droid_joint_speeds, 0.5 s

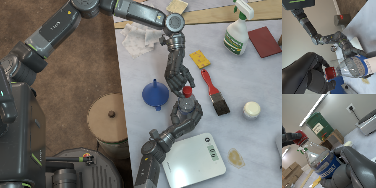R joints 74 14 -106 78 -53 -42 -149, 590 132 115, 26 96 -9, 95 -25 17, 52, tips 15 17 124, 22 85 125, 5 84 125, -12 83 122, -27 82 109. L joints 112 40 -121 69 -3 65 18, 592 134 237, 54 -64 -54, 76 64 0, 20, tips 15 -28 124, 15 -83 126, 6 -44 74, -10 -40 66, -22 -39 60. Torso joints 239. Camera 427 -381 1231, 0 46 -89, 99 -13 -7

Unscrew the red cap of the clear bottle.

[0.00, 0.00, 0.00, 0.00, 0.00, 0.00, 0.00, 0.61, 0.003, 0.002, 0.000, 0.000, 0.000, 0.000, 0.000, 0.000, 0.000, 0.000, 0.000, 0.000, 0.000, 0.000, 0.000, 0.00, 0.00, 0.00, 0.00, 0.00, 0.00, 0.00, 0.84, 0.000, -0.005, 0.000, 0.000, 0.000, 0.000, 0.000, 0.000, 0.000, 0.000, 0.000, 0.000, 0.000, 0.000, 0.000, 0.000]
